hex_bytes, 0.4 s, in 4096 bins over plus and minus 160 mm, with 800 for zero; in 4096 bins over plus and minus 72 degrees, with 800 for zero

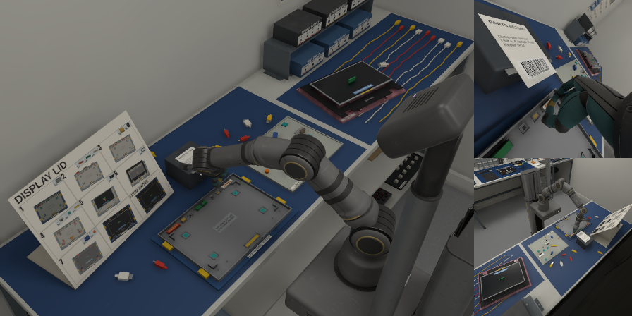R -52 1122 1096, 0 100 0, 45 0 89, 4, tips 15 27 90, 15 50 92, 6 38 52. Base. Camera 1169, 0 68 73, 100 0 0

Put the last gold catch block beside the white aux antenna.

7F377289E7FF80195DFFF800800800800800800800800800800800800
